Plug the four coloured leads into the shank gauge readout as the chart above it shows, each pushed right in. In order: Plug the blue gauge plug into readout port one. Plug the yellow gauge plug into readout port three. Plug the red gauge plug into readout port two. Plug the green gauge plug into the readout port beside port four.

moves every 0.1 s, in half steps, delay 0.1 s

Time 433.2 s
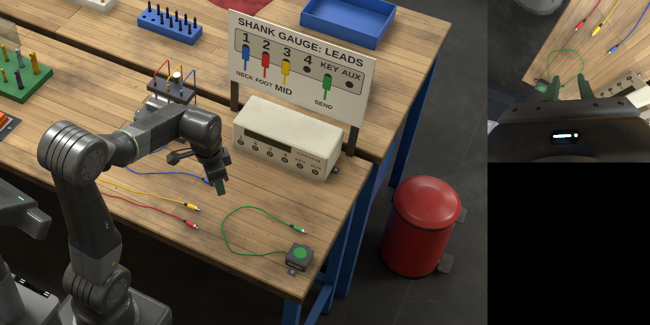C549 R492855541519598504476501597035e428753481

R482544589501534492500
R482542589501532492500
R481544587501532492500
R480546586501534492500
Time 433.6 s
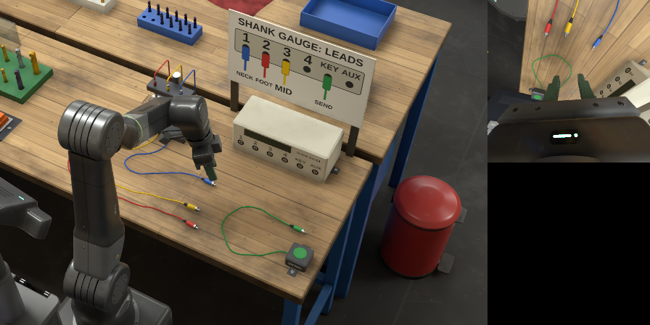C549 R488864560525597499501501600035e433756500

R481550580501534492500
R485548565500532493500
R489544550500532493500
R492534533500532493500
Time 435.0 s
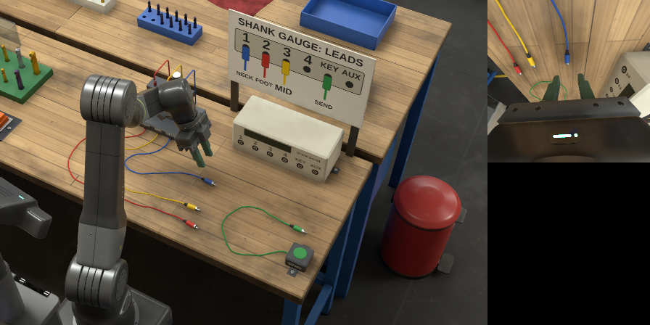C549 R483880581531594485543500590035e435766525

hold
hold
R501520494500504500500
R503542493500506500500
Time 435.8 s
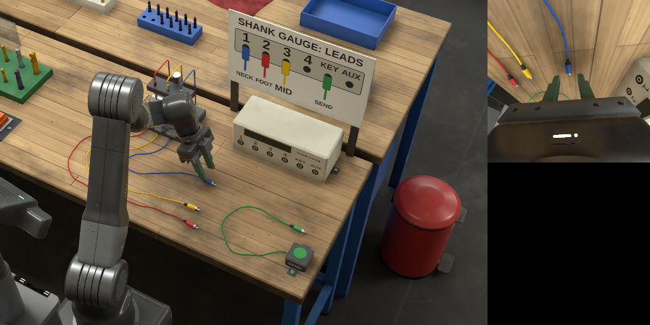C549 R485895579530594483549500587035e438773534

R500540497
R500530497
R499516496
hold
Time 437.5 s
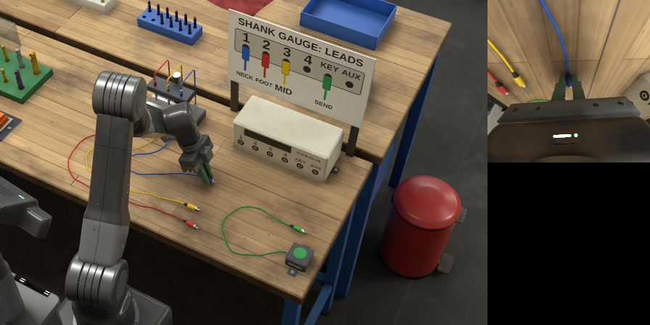C549 R485898580532594488533501594012e438773534

R502460503502462499500
R506458505500462500500
R515458511500462500500
R524464517500462500500
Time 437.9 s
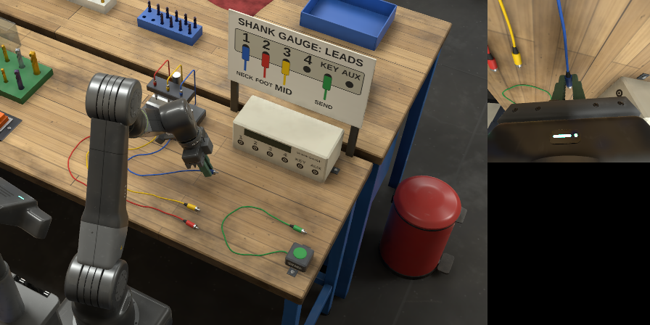C549 R486890581534594498505500600013e437768527

R531476522500462500500
R536488526500460500500
R538498529500460500500
R538502529502462499500
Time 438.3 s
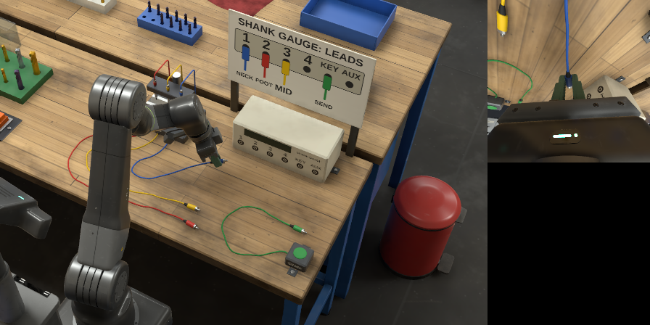C549 R494887587533594508475501597013e441768526

R535506529502462499500
R531510530500462500500
R523514528500460500500
R516516523500460500500
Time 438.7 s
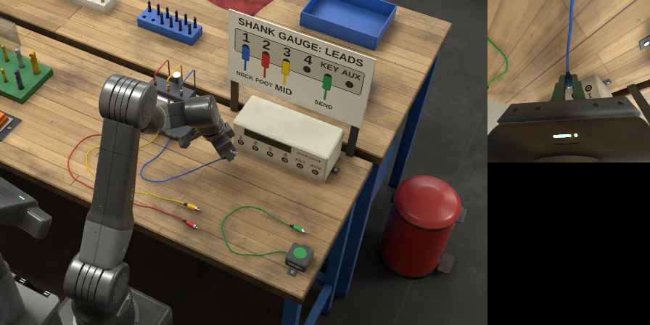C549 R501889594529594517448501586013e445771529

R510518517500462500500
R507516517502462499500
R504512517502462499500
R504506517500460500500
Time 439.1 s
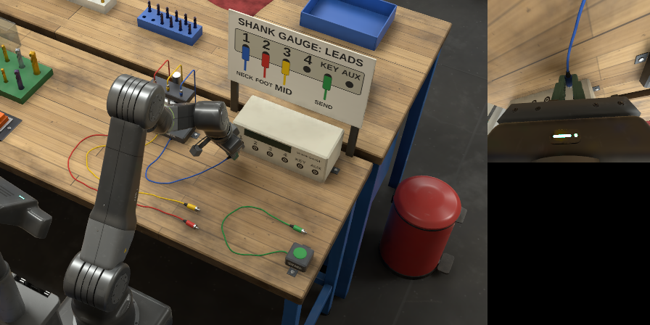C549 R503893598524594525426500567013e449773531

R503502515500460500500
R503500510501464502500
R501498504501478502500
R500498503500492500500
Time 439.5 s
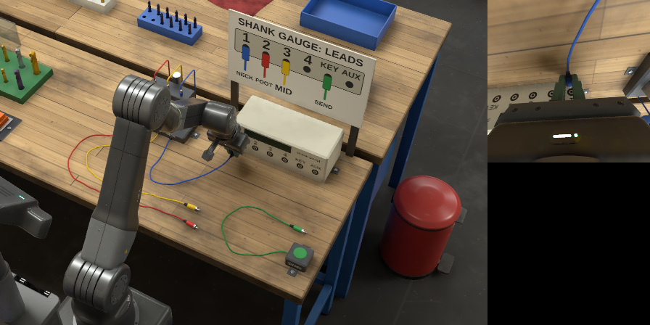C549 R503894601516594531412500547013e451774532

hold
hold
R502498503
R505498511
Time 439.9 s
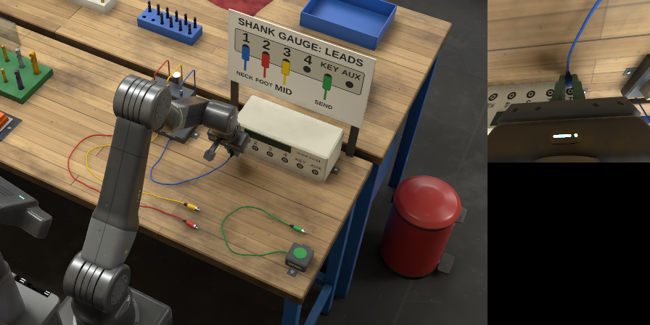C549 R504894602516594530412500547013e451775532

R509500516
R509498516
R508498514
R509498516500500500500
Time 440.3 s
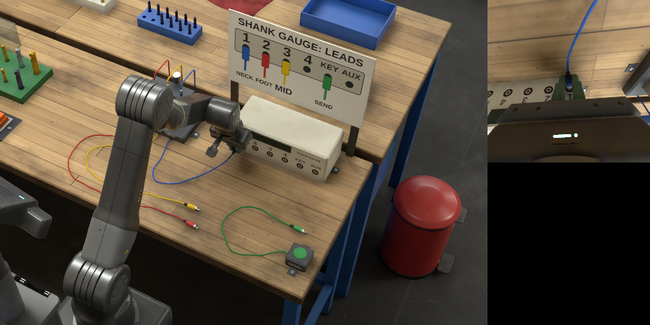C549 R505894605516594530412500547013e452776534

R510498517
R511500519
R510500517
hold
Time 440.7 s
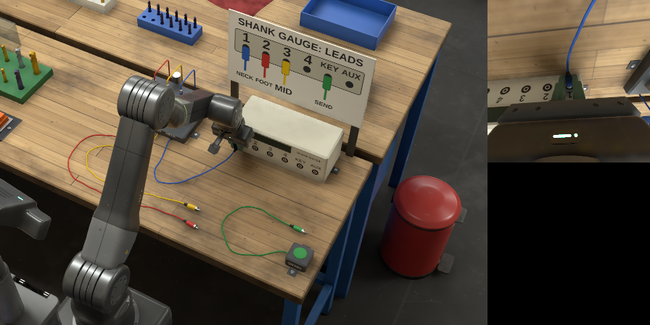C549 R506894606515595529412500547013e453778535

hold
R503500505
R502500499503500498523
hold
hold
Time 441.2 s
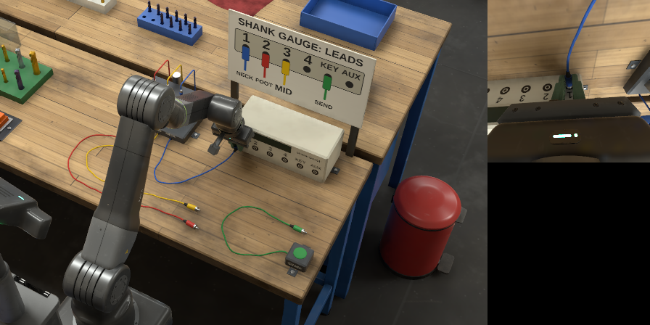C549 R506894606516594530411500546013e453777535

R500498500
hold
R498498497
R499496496500502500500
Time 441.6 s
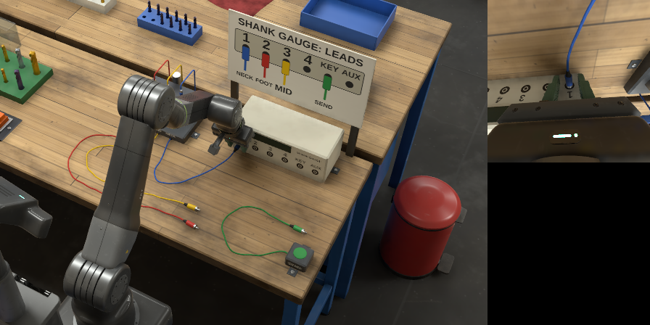C549 R506894607516594530411500547036e453777535

R498484494500516500500
R496470488500530500500
R492458481500536500500
R487452472500538500500
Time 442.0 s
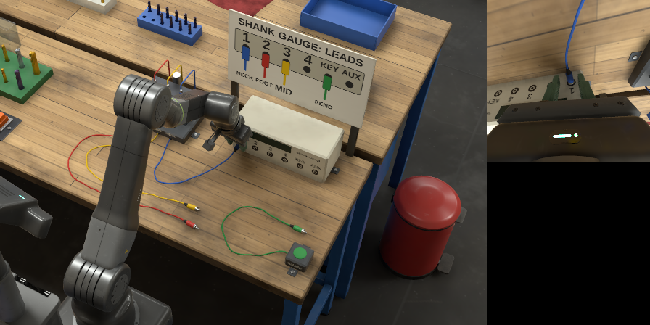C549 R505888604521594527421500562036e450774532

R478462459500538500500
R468476449500536500500
R462490444500536500500
R460498440500538500500
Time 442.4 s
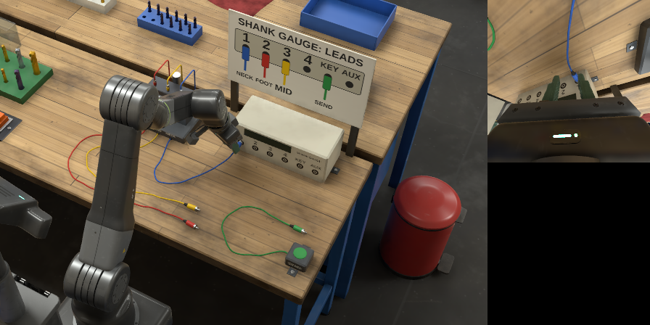C549 R499883594527594520442500581036e444768525

R460500440500538500500
R461500439500538500500
R461500439500538500500
R460502440500536500500
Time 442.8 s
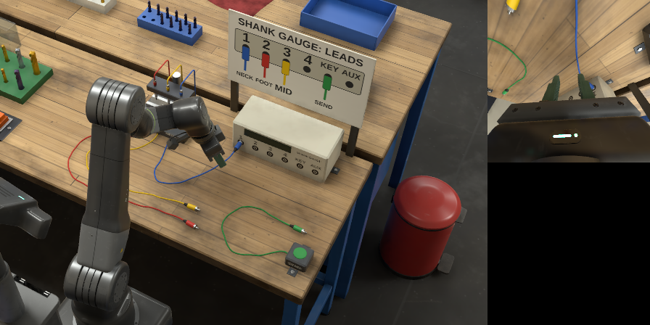C549 R491883581532594511467500594036e438764518

R460502440500536500500
R460502440500538500500
R460508440498538501500
R462514444498538501500
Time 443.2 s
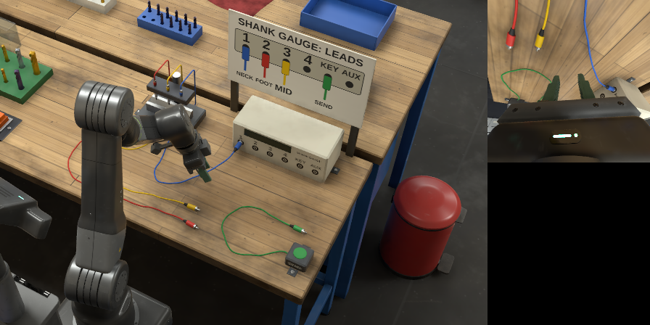C549 R482884569534594502494500600036e434761513

R467522450500538500500
R473524458500536500500
R478524466500536500500
R483520473500538500500
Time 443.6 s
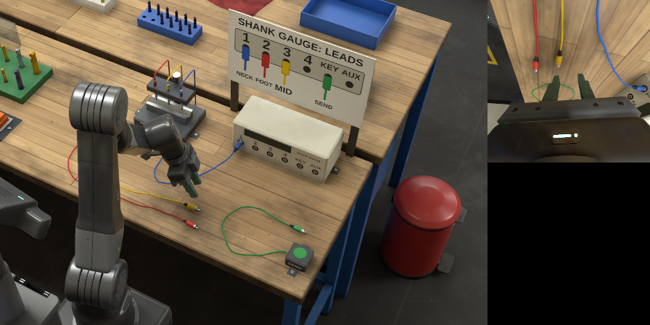C549 R476889560534594493522500598036e432761514

R487516478500538500500
R488512484500534500500
R493508490500522500500
hold
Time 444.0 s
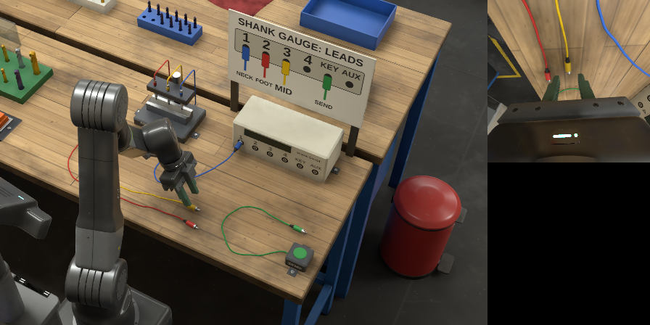C549 R474892556531594485544500590036e432762517

hold
hold
R499520498
R497542500501498502500
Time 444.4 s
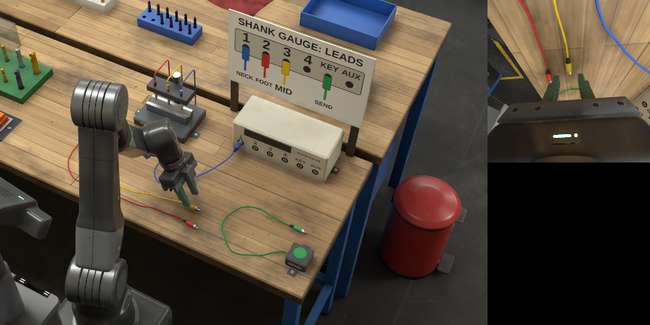C549 R474894556531594485545500589036e432763519

R498546501
R500536500500498500500
R499520498
hold
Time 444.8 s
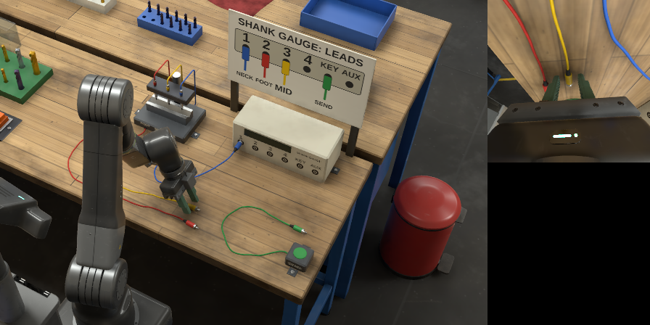C549 R474902556531594485544500590036e433767526

hold
R499500498500500500465
hold
hold
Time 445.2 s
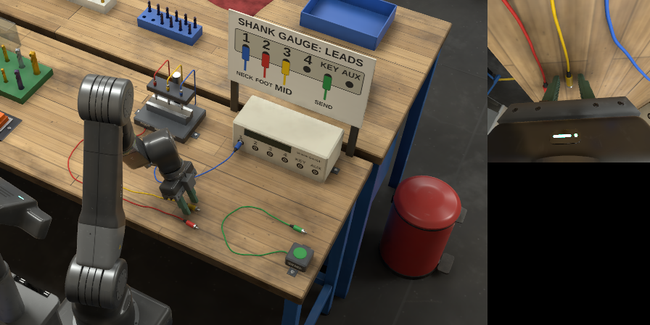C549 R473902556531594485544500590036e433767526

R502498499
hold
hold
hold
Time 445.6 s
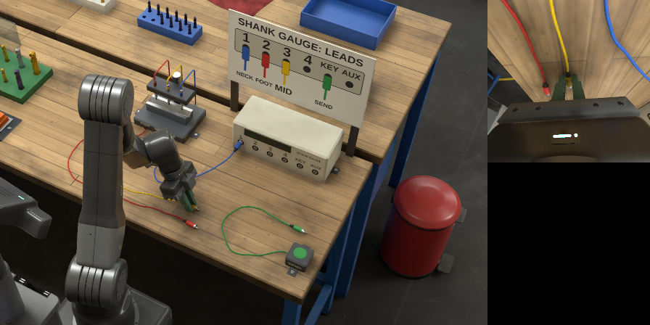C549 R474902556531594485544500590013e434767526

hold
R500482500500484500500
R501462502500470500500
R504444502500464500500
R511438505500462500500
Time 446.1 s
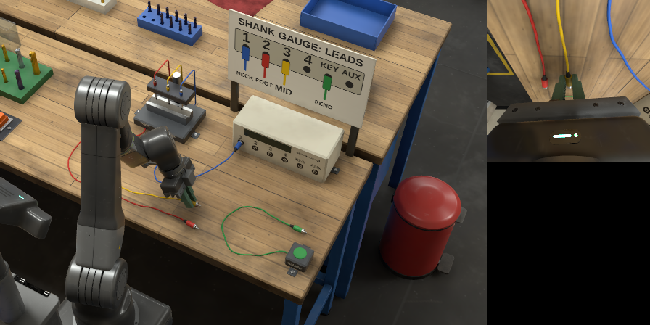C549 R474895557533594491527500596013e432763518

R530446515500462500500
R552462524500464500500
R565482532500464500500
R569494534500464500500
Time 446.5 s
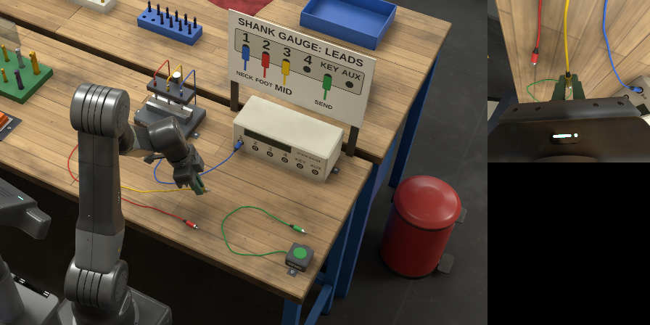C549 R484886562534594500499500600013e435760512

R569498534500464500500
R569500534502462499500
R568500533502462499500
R566500534502464499500
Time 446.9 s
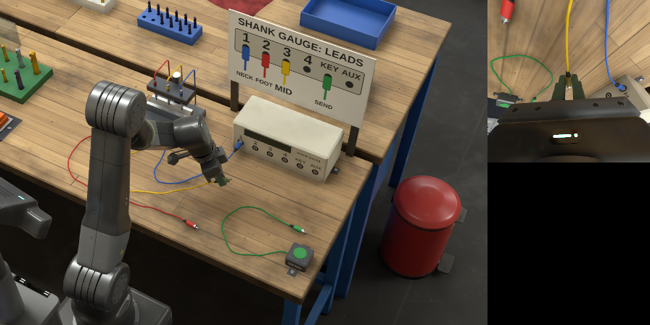C549 R499887570532594510471500596013e442763516

R566498534500464497500
R566498534499462498500
R566500534500462500500
R564504535500462500500
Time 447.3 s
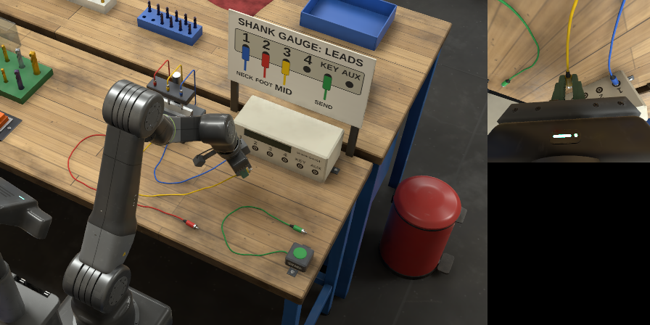C549 R513887578528594518446500584013e451767520

R554514535502462499500
R542522534502464499500
R525524531500464500500
R515522528500462500500
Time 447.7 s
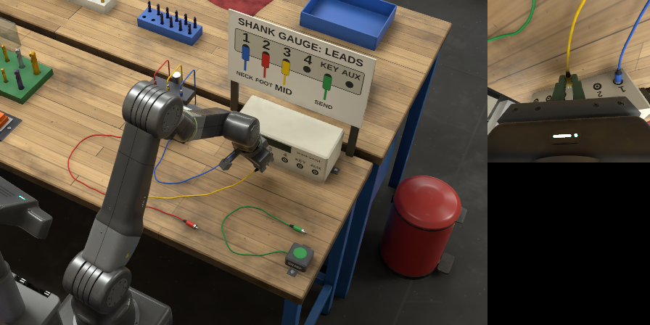C549 R523891585522594526425500566013e459773525

R507514524500462500500
R507506520500466500500
R503500510502478499500
R500498503
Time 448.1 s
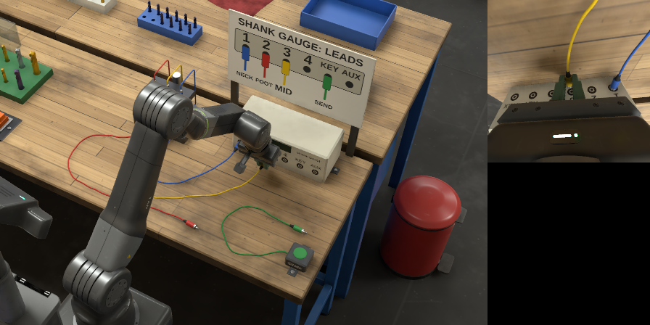C549 R525894590516594530412500547013e463776527

hold
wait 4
R497498500
hold
hold
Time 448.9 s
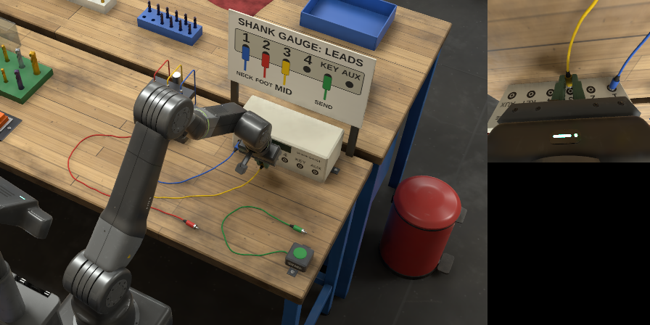C549 R525893590516594531412500547013e463776527

hold
R502498506
R507498513
R507500517
R506500515
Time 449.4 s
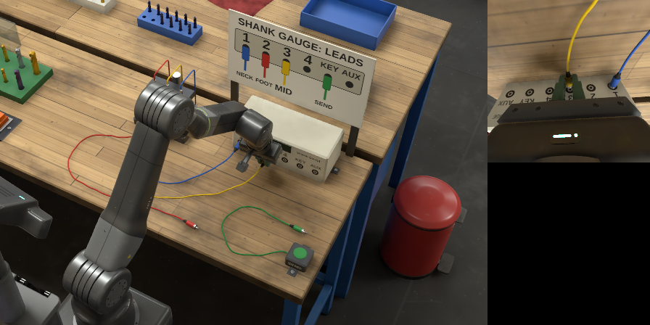C549 R526893592516594531412500547013e464777529

R508498514
R509498516
R510498517
R510498520
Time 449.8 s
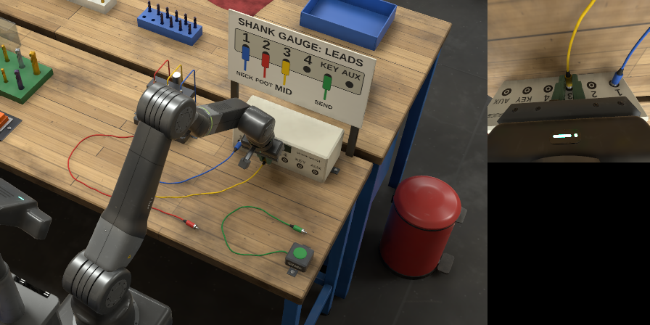C549 R527894595515594530412500547013e464779530

R509498516
R507498513
R507498513503500498500
hold
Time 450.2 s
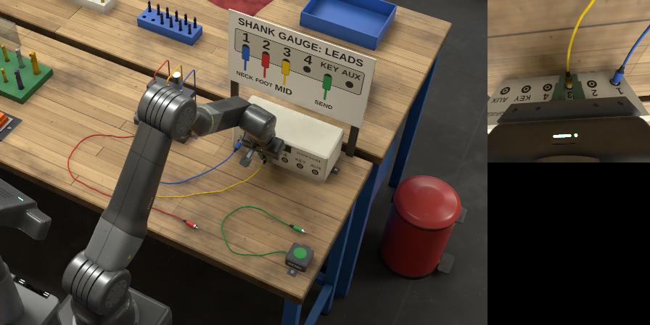C549 R527893595515595529412500547013e465780531

hold
R503498505
R500498500505500497523
R500498500503500498500
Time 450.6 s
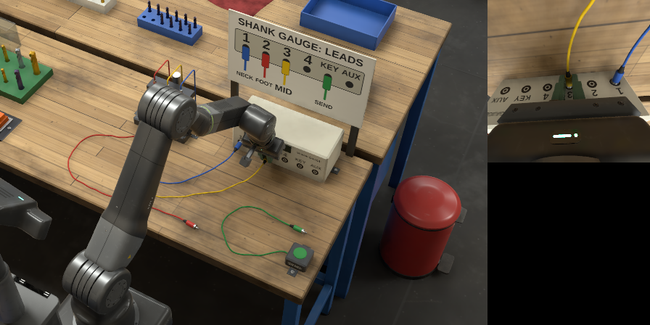C549 R527894595515594529411500547013e464779530

hold
hold
hold
R498498497
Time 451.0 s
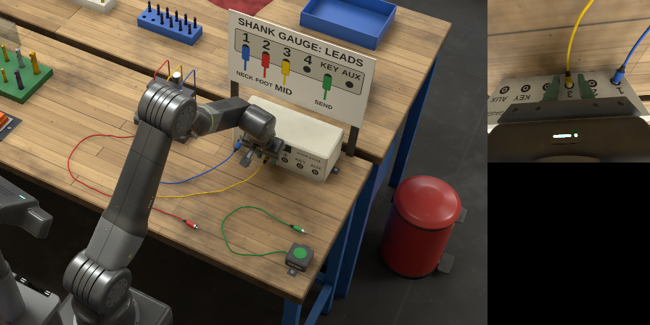C549 R527893596516594530411500547036e464779530

R498496497500502500500
R497482492500516500500
R493466487500530500500
R488452479502536499500
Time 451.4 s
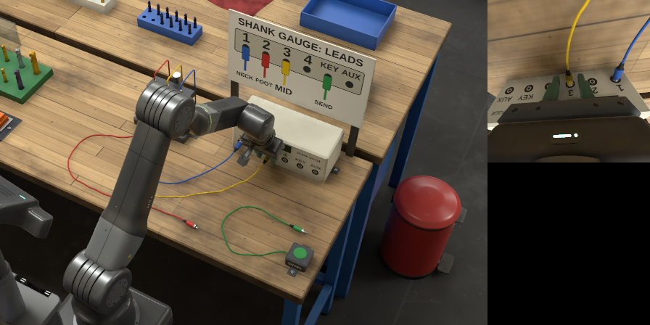C549 R527890594519594528417500556036e462777529

R478450469500538500500
R464464460500538500500
R452482451499536498500
R447492447499536498500
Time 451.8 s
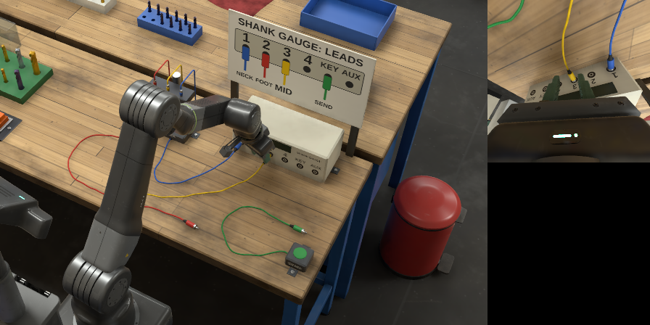C549 R520883586526594522436500577036e454769522

R443498447500538500500
R443500447500538500500
R444500446500538500500
R443500445500538500500
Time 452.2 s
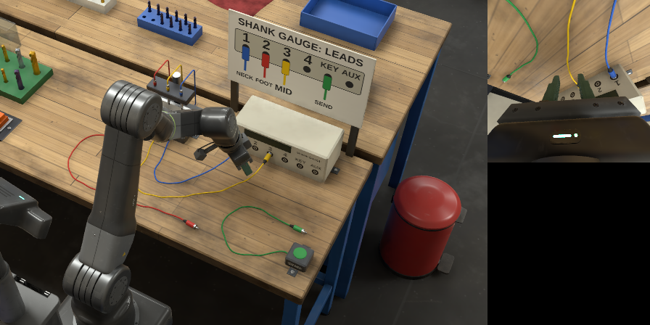C549 R508882574532594513460500592036e446764516

R443502445501538502500
R442502446501538502500
R443500445500538500500
R443500447500536500500
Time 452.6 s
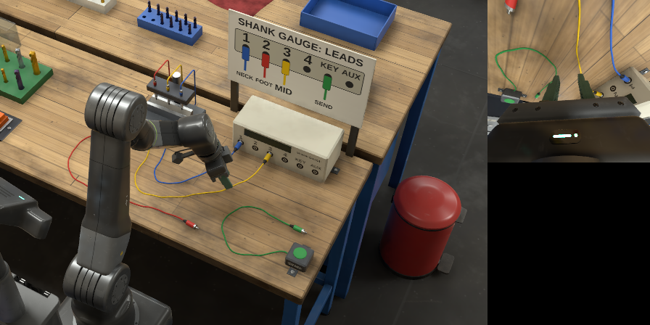C549 R496883563534594505488500599036e439760510

R443502447498536501500
R443508447498538501500
R444516446500538500500
R451522452500538500500
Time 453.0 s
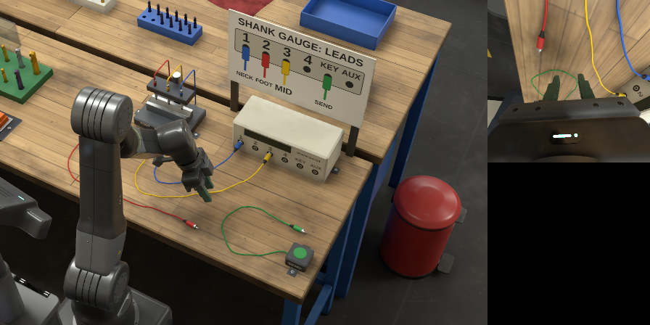C549 R483885552534594495515500599036e434758506

R455526458500538500500
R464524467500538503500
R473520473500536503500
R478516476500536500500
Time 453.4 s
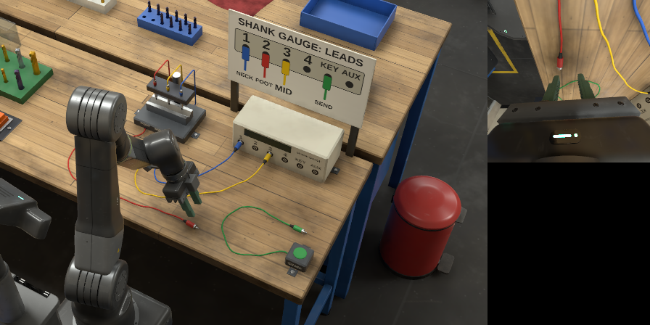C549 R476890544531594485542500591036e432759508

R482512481500534500500
R489506491500522500500
hold
hold
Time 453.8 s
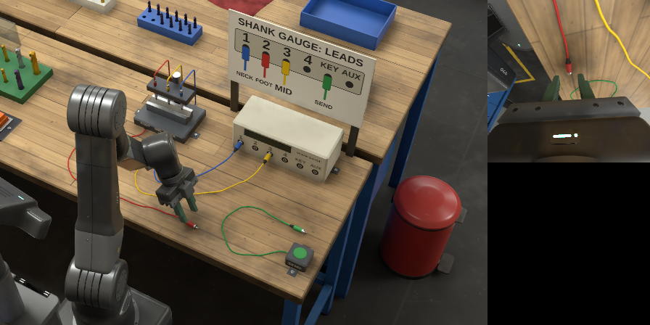C549 R473892542529594480557500582036e432759510

hold
hold
hold
R502500499
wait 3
R500522497
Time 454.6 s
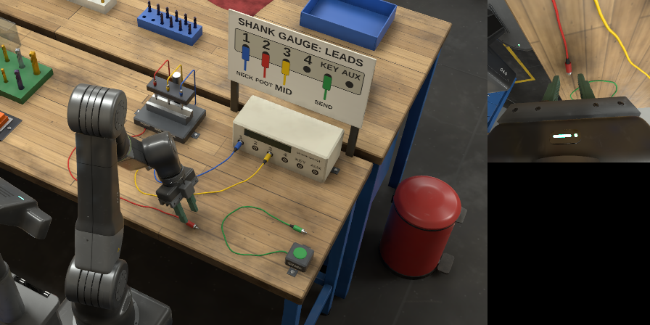C549 R473892542529594480556500583036e432760510

R500544497500498500500
R500548500
R500538500
R500522497
